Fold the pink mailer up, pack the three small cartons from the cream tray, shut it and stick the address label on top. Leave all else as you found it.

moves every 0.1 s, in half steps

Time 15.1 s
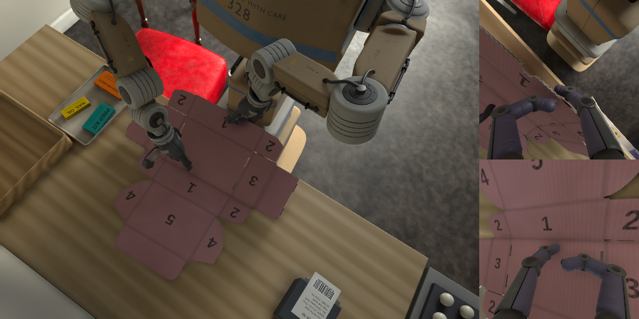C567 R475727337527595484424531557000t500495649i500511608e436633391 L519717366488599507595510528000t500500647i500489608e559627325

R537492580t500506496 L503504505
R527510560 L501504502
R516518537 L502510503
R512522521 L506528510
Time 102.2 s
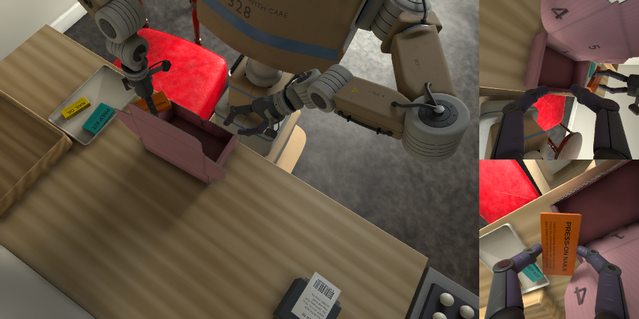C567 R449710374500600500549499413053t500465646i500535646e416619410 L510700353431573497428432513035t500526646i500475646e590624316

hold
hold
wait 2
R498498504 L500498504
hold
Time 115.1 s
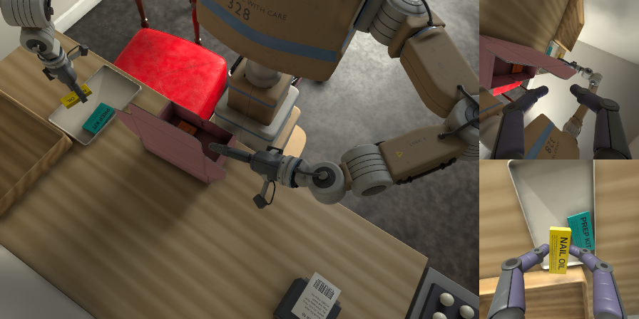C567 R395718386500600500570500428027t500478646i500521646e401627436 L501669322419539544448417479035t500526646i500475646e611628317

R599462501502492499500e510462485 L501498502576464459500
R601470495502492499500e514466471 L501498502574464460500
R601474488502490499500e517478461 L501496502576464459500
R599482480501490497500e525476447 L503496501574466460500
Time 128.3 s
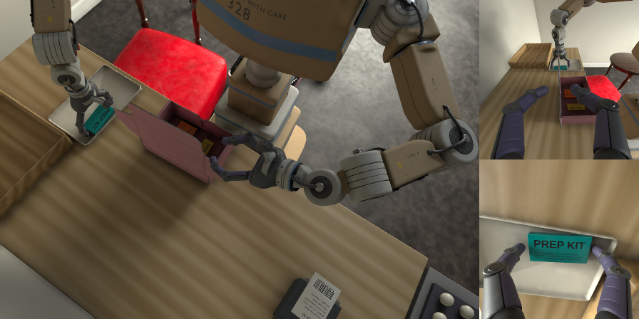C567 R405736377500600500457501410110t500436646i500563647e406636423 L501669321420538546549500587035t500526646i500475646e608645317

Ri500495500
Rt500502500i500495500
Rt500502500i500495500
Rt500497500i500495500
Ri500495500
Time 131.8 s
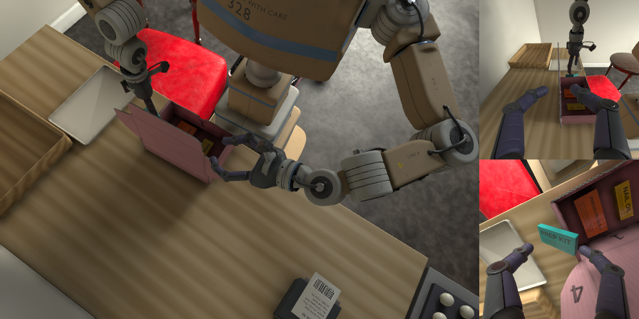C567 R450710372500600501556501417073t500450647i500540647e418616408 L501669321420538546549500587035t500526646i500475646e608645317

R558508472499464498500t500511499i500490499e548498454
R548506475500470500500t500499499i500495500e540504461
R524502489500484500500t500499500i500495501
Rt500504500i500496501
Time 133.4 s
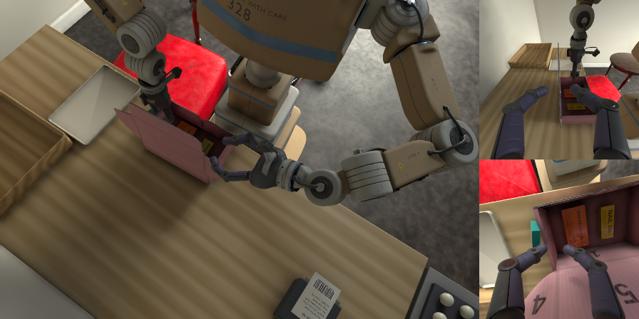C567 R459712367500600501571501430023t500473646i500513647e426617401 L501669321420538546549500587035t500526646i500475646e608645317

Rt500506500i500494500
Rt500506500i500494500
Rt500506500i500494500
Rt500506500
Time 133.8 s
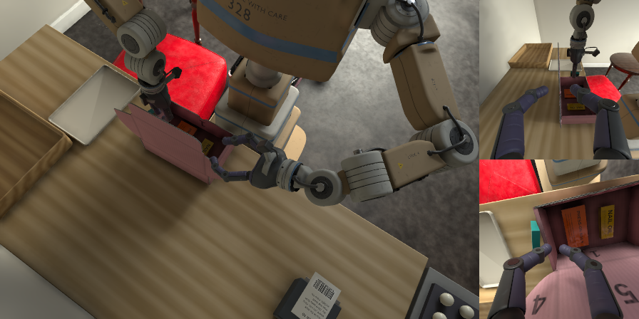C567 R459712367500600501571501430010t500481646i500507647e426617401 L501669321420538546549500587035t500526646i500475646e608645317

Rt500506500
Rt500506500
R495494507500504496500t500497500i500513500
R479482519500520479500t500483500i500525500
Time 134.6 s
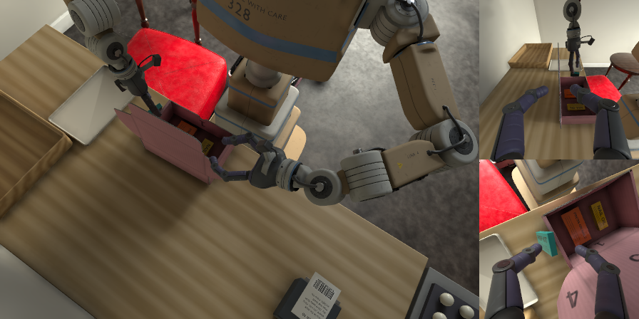C567 R451707373529596497547483413057t500463646i500536647e408621422 L501669321420538546549500587035t500526646i500475646e608645317

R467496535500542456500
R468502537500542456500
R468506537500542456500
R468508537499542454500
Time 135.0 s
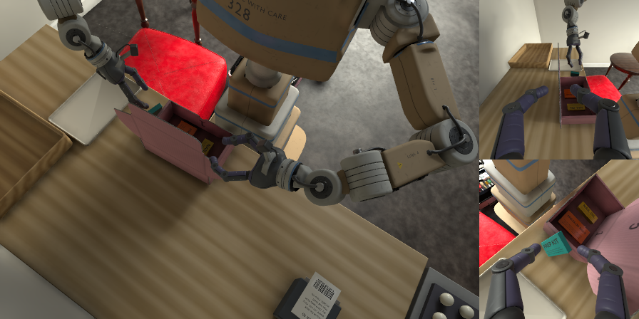C567 R445707380554583484512473404060t500462646i500538647e399630444 L501669321420538546549500587035t500526646i500475646e608645317

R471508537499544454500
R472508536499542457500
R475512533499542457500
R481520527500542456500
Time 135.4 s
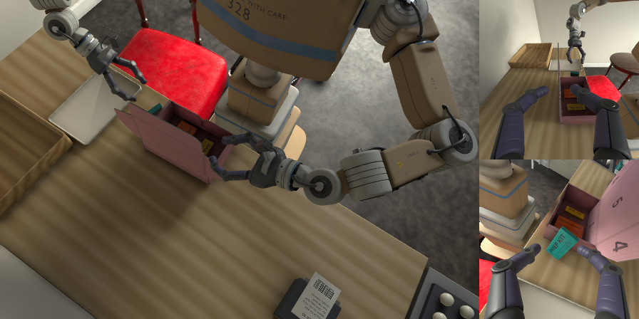C567 R439709387569562464475475407060t500462646i500538646e399639464 L501669321420539546549500587035t500526646i500475646e608645317

R489532520500542456500
R499544510499542457500
R508556502498544455500
R513562495499544454500
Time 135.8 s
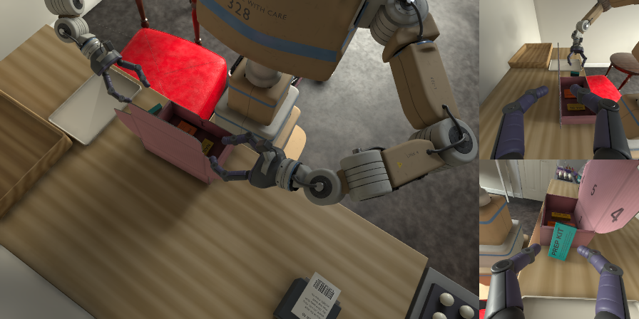C567 R438718388572540443442488419060t500462646i500538646e401647471 L501669321420539546549500587035t500526646i500475646e608645317

R515558494499538462500
R512534498498524476500
hold
hold
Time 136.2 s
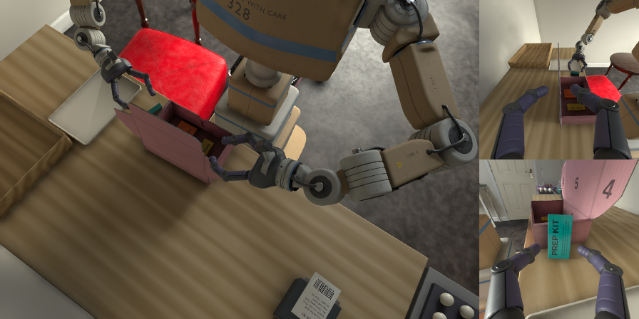C567 R439725388567527431428500431060t500462646i500538646e403656470 L501669321420539546549500587035t500526646i500475646e608645317

hold
hold
hold
R503498498
hold
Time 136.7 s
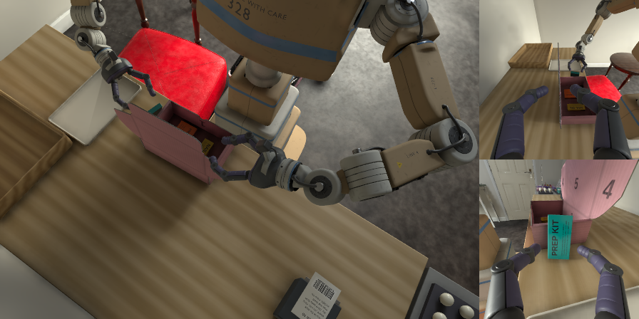C567 R439725387567527430428500431060t500462646i500538646e403656470 L501669321420539546549500587035t500526646i500475646e608645317

R504498500
hold
hold
R515502487e498504480
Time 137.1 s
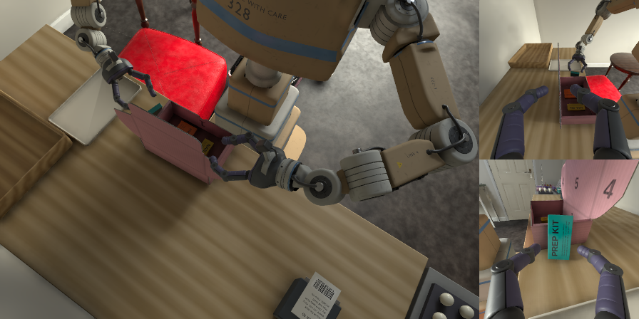C567 R440725387567527430428500431060t500462646i500538646e403656469 L501669321420539546549500587035t500526646i500475646e608645317

R529508474
R533510470501500502500
R531508473
R524506477
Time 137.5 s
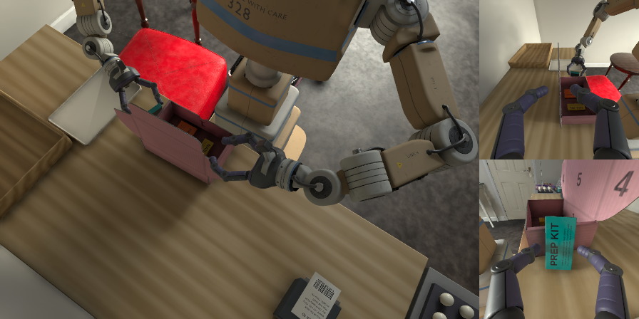C567 R446728381567527431428500431060t500462646i500538646e403659464 L501669321420539546549500587035t500526646i500475646e608645317

R521504484
R511502491
hold
hold
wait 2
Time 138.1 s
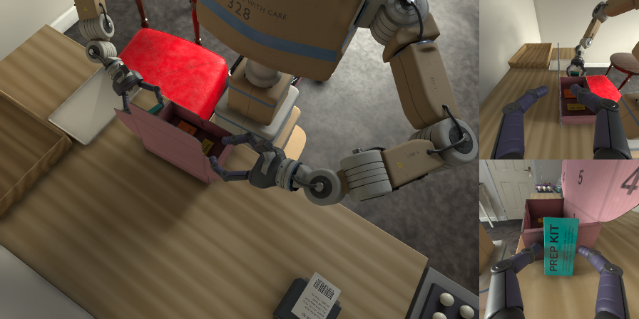C567 R448729379566527431428500431060t500462646i500538646e403660462 L501669321420539546549500587035t500526646i500475646e608645317

hold
R499496503
hold
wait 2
Rt500505500i500495500
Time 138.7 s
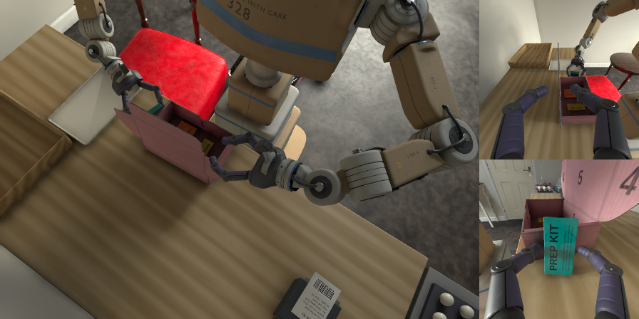C567 R447728379566527430428500431060t500462646i500538646e403660463 L501669321420539546549500587035t500526646i500475646e608645317

hold
Rt500505500i500495500
Rt500506500i500495500
Rt500506500i500495500
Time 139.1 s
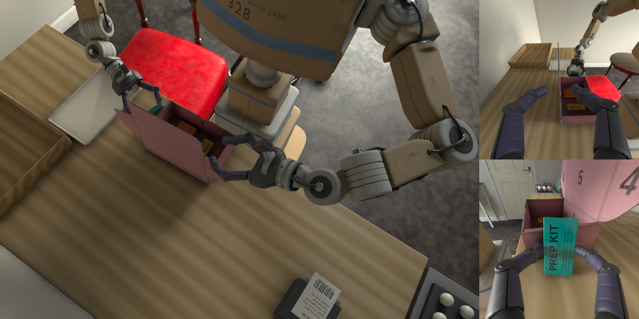C567 R447728379566527431428500431048t500468647i500533647e403660463 L501669321420539546549500587035t500526646i500475646e608645317

Rt500506500i500495500
Rt500503499i500496499
Rt500505498i500490498
Rt500509497i500485496
Ri500486497
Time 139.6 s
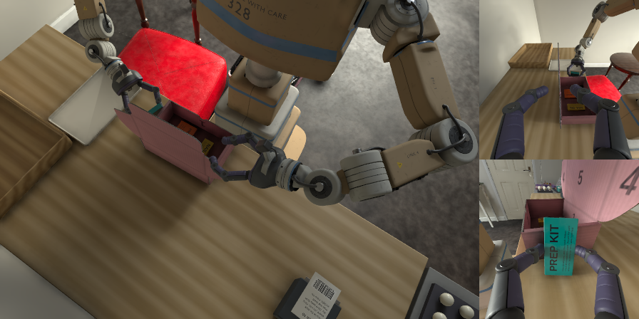C567 R447728379566527431428500431045t500470646i500531646e403660463 L501669321420539546549500587035t500526646i500475646e608645317

Ri500486497
Rt500509498
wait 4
R502488503501498502500
R498472504503498505500
R495458503508494514500
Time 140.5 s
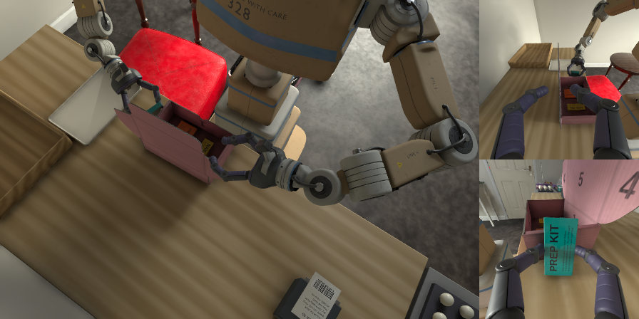C567 R447726379567529431428499430045t500470646i500531646e402658464 L501669321420539546549500587035t500526646i500475646e608645317

R497454499518488527500
R501450497525482539500
R501452497525480543500
R501452497526478545500
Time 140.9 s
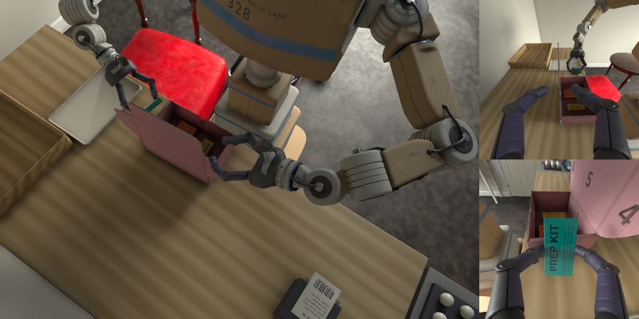C567 R446719379564549441435495424045t500470646i500531646e400646466 L501669321420538546549500587035t500526646i500475646e608645317

R502454496527480544500
R508458491527480544500e492450429
R518464483527480544500
R533474472527480544500
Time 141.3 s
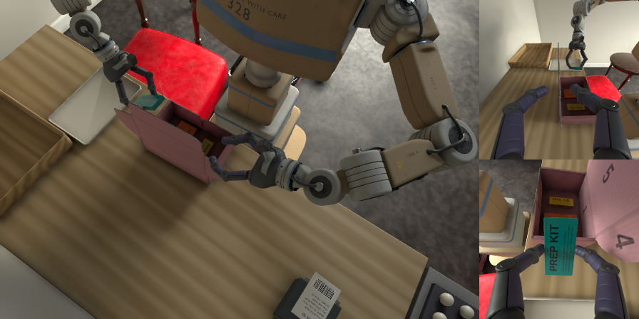C567 R447711378549579464451491413045t500470646i500531646e398636454 L501669321420539546549500587035t500526646i500475646e608646317

R549484461527480544500
R561492454526480545500
R566496451525482543500
R573500449523484540500e608450330
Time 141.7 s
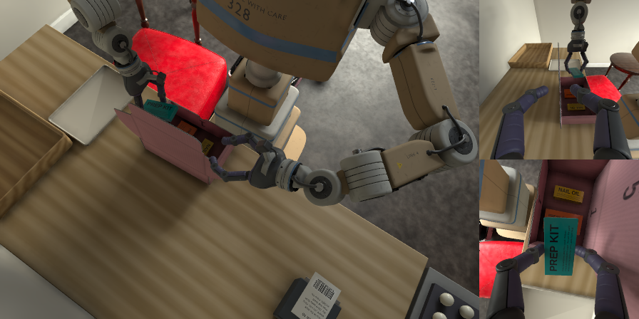C567 R457710370525596486465495406045t500470646i500531646e408626420 L501669321420539546549500587035t500526646i500475646e608645317

R579504448520486535500e624464351
R585508447514488524500
R592512443508492514500
R575512455502496508500
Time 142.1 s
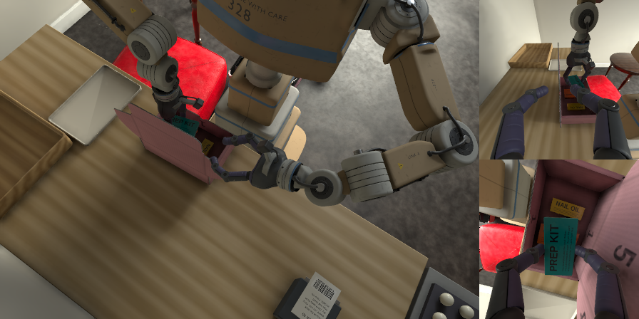C567 R473712358508600498473500404045t500470646i500531646e432622395 L501669321420538546549500587035t500526646i500475646e608646317

R541506479
hold
hold
hold
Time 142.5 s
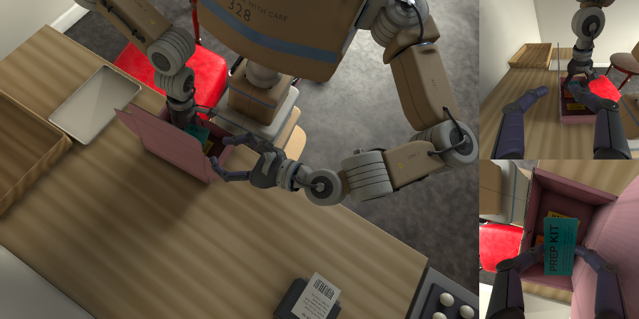C567 R478713355506600498473500404045t500470646i500531646e438623391 L501669321420538546549500587035t500526646i500475646e608646317

hold
R502532503
R500566504
R499580505e505552488
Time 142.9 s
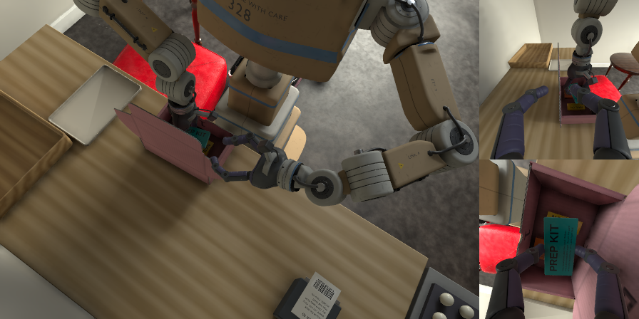C567 R479719355506600498473500404045t500470646i500531646e438627390 L501669321420538546549500587035t500526646i500475646e608646317

R499572505e508546491
R500554504
R500536504
R499514503
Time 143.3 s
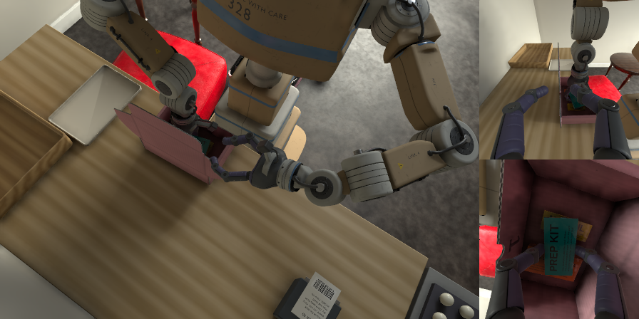C567 R479731355506600498474500404045t500470646i500531646e440635389 L501669321420538546549500587035t500526646i500475646e608645317

hold
hold
hold
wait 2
R497498502
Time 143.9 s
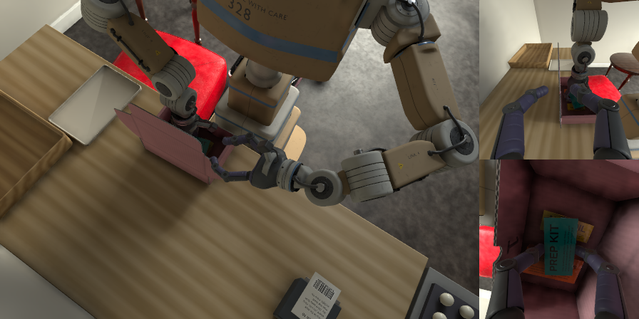C567 R479732356506600498474500404045t500470646i500531646e440636389 L501669321420538546549500587035t500526646i500475646e608645317

hold
hold
hold
R499496503t500505499i500493499 L475508517502500499500t500495500i500504501
R499494503t500501500i500499500 L452518529503500498500
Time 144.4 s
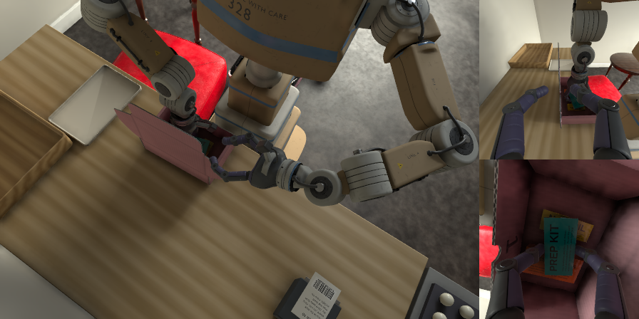C567 R478732356506600498473500404045t500470646i500531646e439636389 L500669321420538546549499587033t500525646i500475646e607646317

R499488503t500498500i500502500 L440524536502500496500t500495500
R499476503t500496500i500504500 L444524534502500496500t500495500i500505500
R500444504t500496500 L445522533t500495500i500506500
R499416505500498500500 L451520530t500495500i500506500
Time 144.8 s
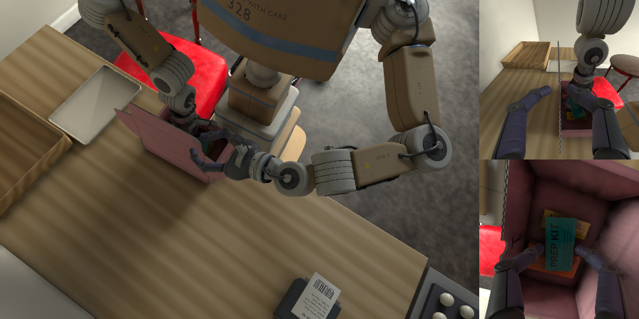C567 R478727356507600498473499404052t500466646i500535646e439632390 L488675328421539547550496587021t500518646i500481647e596650316

R488410511497488499500t500497500i500501500e480434518 L471512521t500495500i500506500
R473422522496474498500e464442530 Lt500495500i500506500
R454442536492450498500e443452546 Lt500495500i500506500
R437466547489432497500 L499496503t500495500i500506500
